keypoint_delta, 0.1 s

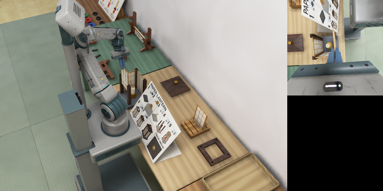R -104 1187 1321, 18 93 -32, -87 0 -49, 3. Base. Camera 1498, 2 74 67, 100 -2 0

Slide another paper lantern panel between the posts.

R500533500496500498504500503 B500500500
